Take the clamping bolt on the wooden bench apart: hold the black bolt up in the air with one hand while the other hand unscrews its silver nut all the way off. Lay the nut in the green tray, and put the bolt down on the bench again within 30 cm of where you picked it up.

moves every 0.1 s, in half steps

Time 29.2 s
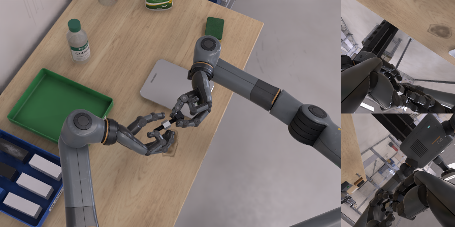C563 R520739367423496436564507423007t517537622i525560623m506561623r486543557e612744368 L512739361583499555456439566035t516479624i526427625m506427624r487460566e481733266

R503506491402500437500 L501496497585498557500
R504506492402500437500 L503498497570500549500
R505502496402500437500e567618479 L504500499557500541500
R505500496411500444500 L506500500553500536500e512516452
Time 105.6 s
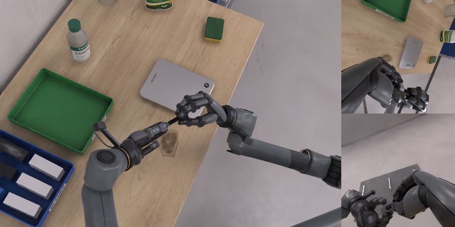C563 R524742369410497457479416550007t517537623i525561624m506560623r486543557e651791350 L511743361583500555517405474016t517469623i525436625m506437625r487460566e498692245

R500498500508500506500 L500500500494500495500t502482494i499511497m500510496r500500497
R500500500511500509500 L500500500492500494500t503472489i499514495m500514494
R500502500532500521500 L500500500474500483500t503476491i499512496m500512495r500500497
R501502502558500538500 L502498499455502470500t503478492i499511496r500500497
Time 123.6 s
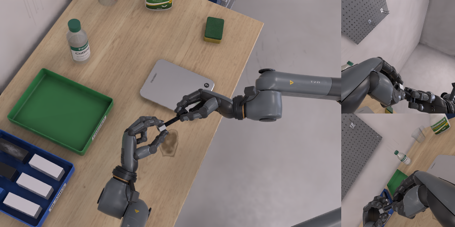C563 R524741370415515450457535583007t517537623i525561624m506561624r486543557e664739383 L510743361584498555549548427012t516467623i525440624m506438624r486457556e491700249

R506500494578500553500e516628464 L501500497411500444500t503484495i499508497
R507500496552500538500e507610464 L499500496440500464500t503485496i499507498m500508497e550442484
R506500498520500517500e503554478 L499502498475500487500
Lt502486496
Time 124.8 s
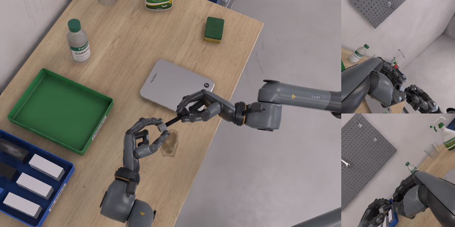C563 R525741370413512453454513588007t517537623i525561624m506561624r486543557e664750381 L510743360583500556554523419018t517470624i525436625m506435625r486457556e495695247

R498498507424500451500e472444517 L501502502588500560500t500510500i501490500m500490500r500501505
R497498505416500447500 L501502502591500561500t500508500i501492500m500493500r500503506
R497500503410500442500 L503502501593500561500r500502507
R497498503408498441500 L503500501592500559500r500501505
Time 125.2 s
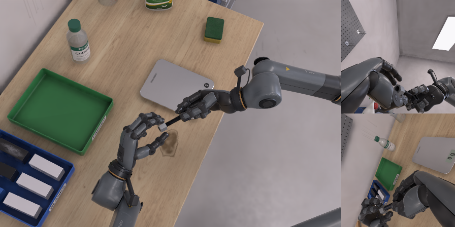C563 R525741371418515445473575560007t517537623i525561624m506561624r486543557e656740384 L510743361583500556528586458035t517479624i526428625m506427625r487460562e484719252

R497500503408498441500e429478500 L502502499590500559500r500500504
R499502503408500441500 L503500501591500561500
R499504503408500441500 L501500504591500561500
R499506503408500441500 L501500504591502561500
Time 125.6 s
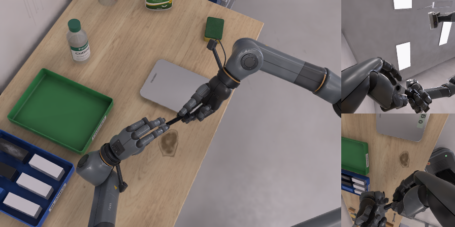C563 R525741371424509436514599497007t518537623i525561624m506561624r486543557e641737383 L510743361583499556485596524036t517479624i526427625m506427625r487460566e481737263

R498506501408500441500 L503498503589502562500e500526552
R499508498407500439500 L503496501591500561500
R501508496407500439500 L501496502591500561500
R503508495408500441500 L500496500589500562500
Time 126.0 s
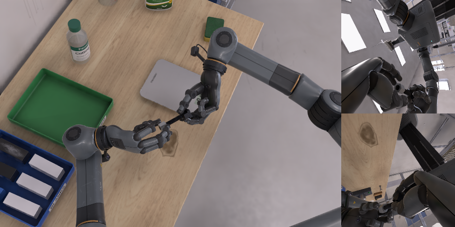C563 R525742372426497433552560440007t518537623i525561624m506561624r486543557e623740376 L511743362583499556451545574036t517479624i526427625m506427625r487460566e481741273

R503508495408500441500 L500496500588500560500e499472503
R502506493407500439500 L500496500591500561500
R501506491407500439500 L502496499591500561500
R503506491407500439500t503523490 L502496499591498563500
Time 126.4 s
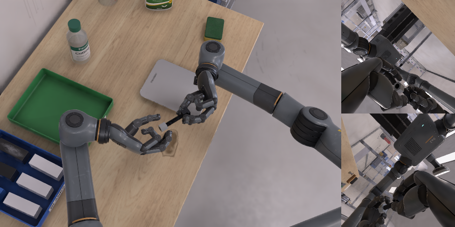C563 R525743371422488439562483424007t518537623i525561624m506561624r486543557e615750368 L510743362583499555447466578036t517479624i526427625m506427625r487460566e481735271

R506502492408500441500e557598488 L502498499589498562500
R506498494408500441500 L503498497588500560500
R506498494408500441500 L503496497580500554500e521414426
R506496494408502443500 L503496497566500544500
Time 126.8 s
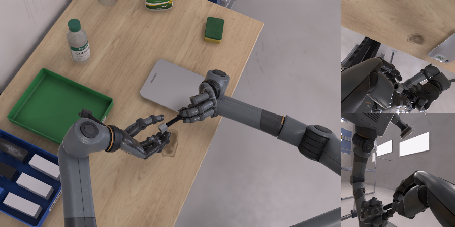C563 R525743370416486448539417459007t517537623i525561624m506561624r486543557e629771364 L510743362583499556475410536036t517479624i526427625m506427625r487460566e483721256

R505496494408502441500 L504498499556500537500e551360456
R505496494407502439500 L504502501551500534500e561358474
R505494496408502441500 L502502499556498537500
R503494497410502442500 L497500499565496540500
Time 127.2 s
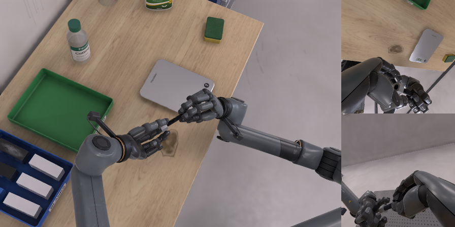C563 R526742370411493455496403524007t517537623i525561624m506561624r486543557e647788354 L512743362584500554503400495036t517479624i526427625m506427625r487460566e494695249

R501498496439502461500 L492500496548494531500
R500500494476502483500 L492500496521496512500
R497500499
hold
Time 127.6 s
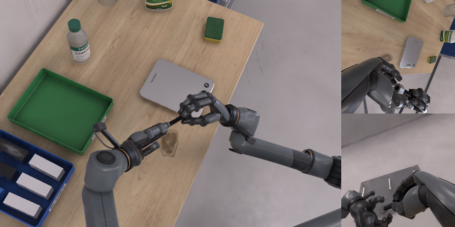C563 R526742369410497457479416549007t517537623i525561624m506561624r486543557e652791350 L511743361583500555517405474036t517479624i526427625m506427625r487460566e498690245

hold
hold
R503498497503500503500 L501498497497500499500t500495500i500504500m500505500
R502500499506500505500 L502498499495500497500t500489500i499510500m500511500
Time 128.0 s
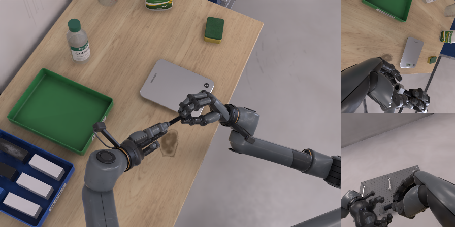C563 R526742369410497457480415549007t517537623i525561624m506561624r486543557e652791350 L511743361583500555516405475034t517478624i526428625m506428625r487460566e498690245

R501500502508500504500 L500500500492500496500t500488500i499511500m500512500
R498500501508500504500 L500500500492500496500t500492498i500503499m500504498
R499500498508500504500 L500498500495500497500t500500499i500502500m500502500
R501498497508500506500 L502498499495500497500t500493498i500504499m500505498
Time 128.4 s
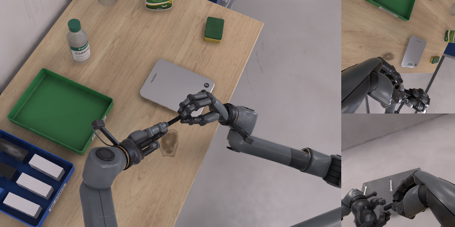C563 R526742370410497457482412544007t517537623i525561624m506561624r486543557e651790351 L511743361583500555514403480017t517469623i525436624m506436624r487460566e498690246

R502498499508500506500 L502500499494500495500t502483495i499510497m500511496r500500498
R500500500511500507500 L500500500492500494500t503475491i499512496m500513494r500500497
R500500500532500521500 L501500502476500483500m500513494r500500497
R499502503556500539500 L501500502457500470500t503476491r500500497
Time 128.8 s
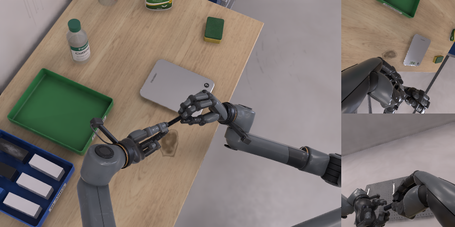C563 R526742369410495457490406532007t517537623i525561624m506560624r486543557e649789352 L511743361583500556507401489012t517467623i525439624m506438624r487460564e496692248

R497504503580500552500 L501500502447502464500t503476491i499511496m500514494r500500497
R495506504590500559500 L496498501447502464500t503475490i499512496r500500497e434634525
R495504504595498562500 L493500498439500459500t503477491i499511496r500500497
R495502504595498560500 L496500499430500453500t503479493i499510497m500513495
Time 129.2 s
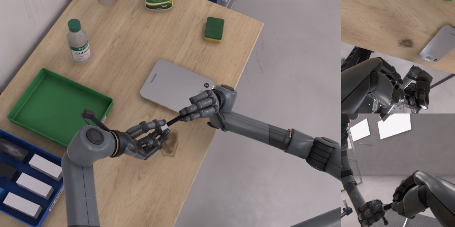C563 R526743370414486451531409471007t517537623i525561624m506560624r486543557e633777361 L510742361583499556479407529012t517467623i525439624m506438625r487460560e484716254

R498500507595500560500 L500500500418502446500t502481493i499509497m500512495r500499498
R501500508597500561500 L503500501410502441500t502482494i499508497m500511495r500499498
R501498508597498561500 L503500501405502438500t502484495i499507498m500510496
R500494506598498563500 L501500497404502434500t502486496r500499499
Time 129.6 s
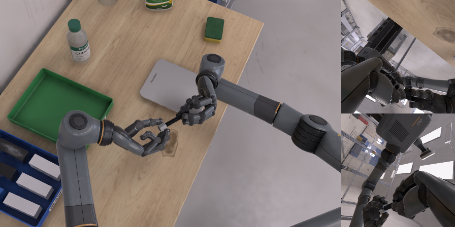C563 R525743371421486441560470426007t517537623i525561624m506560623r486543557e616754367 L510743362583501556449458575012t517467623i525439624m506438625r487459557e481734269

R499492503598500563500 L499500496405500433500t502486496i500506498m500509496e503534529
R501492502600500563500 L499500496404500436500t502487496r500498499
R503494503597500561500 L501498497407500437500t501488496i500505498m500508497
R503494503597500561500 L504500499406500435500
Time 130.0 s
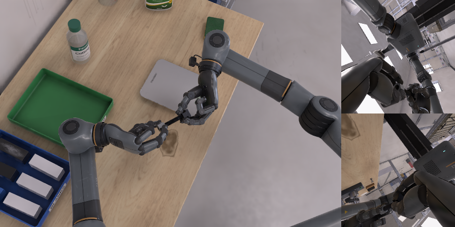C563 R524742371425494434557544431007t517537623i525561624m506560624r486543557e621741375 L510743361583501555447532579012t517468623i525439624m506438625r486457556e481740273

R503492501598500563500 L501500497404500434500
R502492499597500561500 L499500496404500436500t501485495i500506498m500509496
R503492497598500563500 L500500494404498436500t502483495i499507498e500458441
R505492496598500563500 L501500496404498436500t502483494
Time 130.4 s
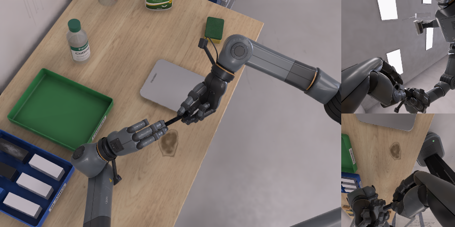C563 R524742371425508435517598493007t517537623i525561624m506560624r486543557e639736382 L510743361583500555484596523012t517468623i525440624m506439625r486457556e481737263

R507494496598500563500 L501498497404498436500m500509496
R507494496596502566500 L501498497404500436500
R507496496596500564500 L501498497404500436500
R509496495595500562500 L501500497405498438500
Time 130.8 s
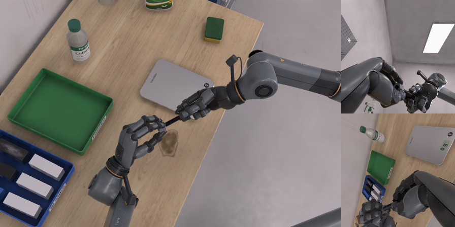C563 R524741371419516443473575560007t517537623i525561624m506560624r486543557e656738384 L510743361584499555530584454012t517468623i525440624m506439625r486457556e484719252

R508498493591500561500 L501500497405498440500t502484495
R510498491586500559500 L501498497407500439500
R508498491583498557500 L501498497410500441500e567392479
R506500492581498558500e516628459 L501500497413500446500
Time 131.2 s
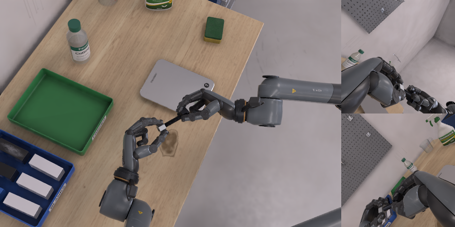C563 R525741370413514453453507588007t517537623i525561624m506560624r486543557e665746382 L510743360583499555555516418012t517468623i525440624m506438625r486457556e495694247

R506502494558500543500e505618456 L499500498440500462500
R505500496525502519500e502564472 L499500498472500484500
L499500498
R501498497499500503500
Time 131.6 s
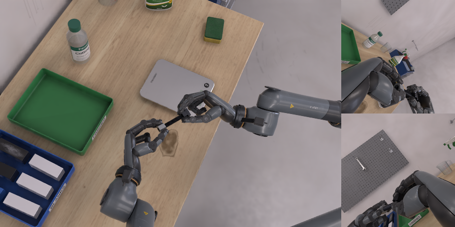C563 R525741370411510456455475586007t517537623i525561624m506560624r486543557e666761376 L510743360583499556555483418012t517468623i525440624m506438625r486457556e502686246

Lt502485495
Lt502487496i500506498m500509496
R506496498496498501500 L502498499503502503500t501494498i500503499m500504498
R504496499491498499500 L501498497506502506500t499500500i500499500m500499500
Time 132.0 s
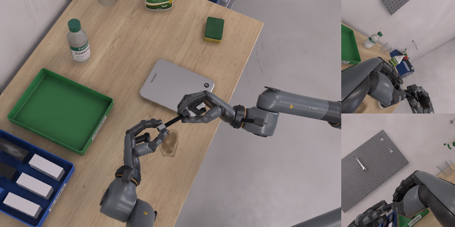C563 R525741370411510456455475586007t517537623i525561624m506560624r486543557e666761376 L510743360583499556555483418012t517468623i525439624m506438625r486457556e502686246

R502496499477500488500e502490506 L501500497519500515500t500501500i500499500
R502494499459500475500 L501500497538500526500t500501500i500499500m500498500
R501494502440500462500e493440525 L502498499559500540500t500502500i500498500m500498500
R499494503427500454500 L501500502578500553500t500504500i500497500m500496500
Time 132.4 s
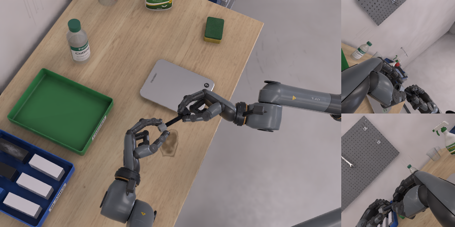C563 R526741370413512453454507588007t517537623i525561624m506561624r486543557e665753379 L510743360583500556555516418018t517470623i525436625m506436625r486457556e496693247

R497498505419500448500 L501502502588500560500t500509500i501491500m500491500r500502504
R495498504413500444500 L501502502593500561500r500501505
R497498503410498441500 L503502501593500561500r500501505
R499500503407498439500 L502502499593500561500m500499500r500501505
